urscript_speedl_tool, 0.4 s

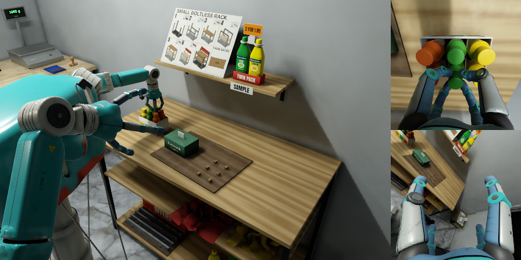R -140 345 596, 54 46 71, 81 -4 -58, 126, tips 0 -73 123, 72 0 123, 0 72 123, -72 0 123. L -232 780 1496, 3 100 0, -99 3 -10, 19, tips 0 16 122, 17 0 122, 0 -17 122, -16 0 122. Base. Camera 905, -1 52 85, 100 1 0

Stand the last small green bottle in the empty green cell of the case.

speedl(in_tool([0.000, 0.000, 0.000, 0.00, 0.00, 0.00]), a=5) # right
rq_move(0) # right
set_thumb([0.000, 0.000, 0.000]) # right
set_index([0.000, 0.000, 0.000]) # right
set_middle([0.000, 0.000, 0.000]) # right
set_ring([0.000, 0.000, 0.000]) # right
speedl(in_tool([0.000, 0.000, 0.012, 0.00, 0.00, 0.00]), a=5) # left
rq_move(245) # left
set_thumb([0.000, 0.036, 0.021]) # left
set_index([0.050, -0.001, 0.037]) # left
set_middle([0.000, -0.050, 0.037]) # left
set_ring([-0.051, -0.001, 0.039]) # left
set_base([0.000, 0.000, 0.000])
